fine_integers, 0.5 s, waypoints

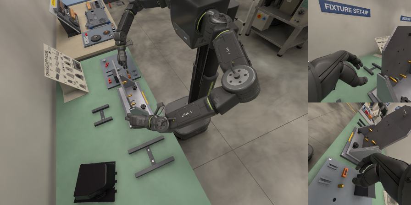R 471 -207 992, 10 -5 -99, 28 96 -2, 22, tips 12 22 105, 20 57 105, 5 57 105, -8 34 55, -18 33 50. L 538 303 1096, 11 -69 -71, -93 19 -33, 30, tips 12 -18 104, 20 -61 106, 5 -61 106, -8 -34 55, -18 -33 50. Base. Camera 518 687 1701, -13 -56 -82, -92 37 -11
47082,-20733,99247,4290,30042,-519,2193,1247,2225,10469,2002,5683,10538,530,5674,10509,-820,3367,5543,-1791,3282,5011,53783,30289,109611,15337,-21400,9636,3029,1230,-1770,10419,1968,-6064,10562,531,-6055,10557,-803,-3374,5549,-1765,-3251,5009,0,0,0

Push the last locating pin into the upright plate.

47106,-23333,94447,5331,30936,-53,2210,1260,2145,10476,2004,5675,10538,565,5656,10512,-824,3359,5544,-1773,3284,5017,53747,30239,109563,15337,-21396,9635,3035,1235,-1740,10360,1966,-6061,10564,532,-6097,10462,-807,-3380,5392,-1748,-3251,5018,16,-39,2
